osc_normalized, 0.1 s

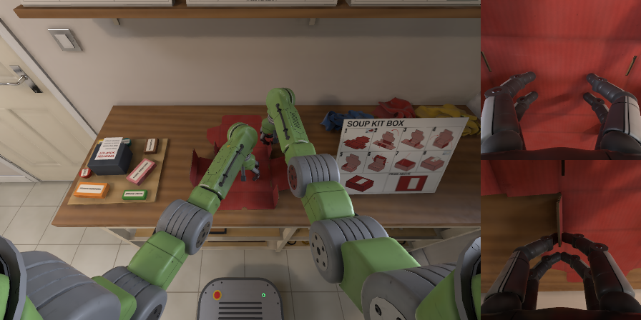R 697 -128 56, 17 2 -98, -2 100 1, 0, tips 18 -6 146, 18 7 146, -18 5 146, -18 -6 146. L 539 -8 18, 6 -1 -100, -2 100 -1, 79, tips 18 47 147, 18 -47 147, -18 -47 147, -18 48 147. Base. Head 0 55. Camera 100 1 749, 57 0 -82, 0 -100 0

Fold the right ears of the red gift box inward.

[-0.010, -0.002, 0.011, -0.001, -0.006, 0.000, 1.00, 0.000, 0.000, 0.000, 0.000, 0.000, 0.000, 0.000, 0.000, 0.000, 0.000, 0.000, 0.000, 0.000, 0.000, 0.000, 0.000, 0.000, 0.000, -0.26, 0.000, 0.000, 0.000, 0.000, 0.000, 0.000, 0.000, 0.000, 0.000, 0.000, 0.000, 0.000, 0.000, 0.000, 0.000, 0.000, 0.000]
